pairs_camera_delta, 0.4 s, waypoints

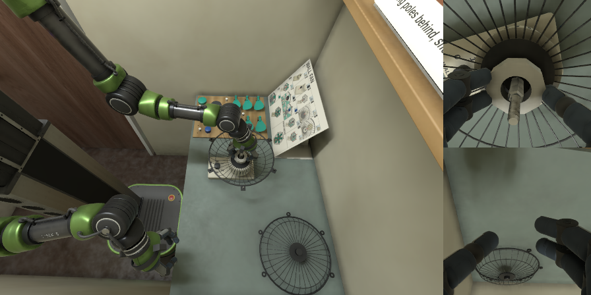R -147 310 594, 33 43 84, -18 -84 51, 34, tips 0 -26 146, 12 25 146, -12 25 147. L 82 36 830, -3 48 87, 93 34 -15, 44, tips 0 31 145, 12 -31 147, -12 -30 146. Base. Camera 877, 0 -51 -86

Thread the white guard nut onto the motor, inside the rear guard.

R: position x=+0 y=+0 z=+0 grip=+1 thumb thumb_x=+0 thumb_y=+0 thumb_z=+0 | L: position x=+0 y=+2 z=+4 grip=-15 thumb thumb_x=+0 thumb_y=-21 thumb_z=-7 index index_x=+0 index_y=+19 index_z=-5 middle middle_x=+0 middle_y=+17 middle_z=-4 | base forward=+0 left=+0 turn_left=+0.0
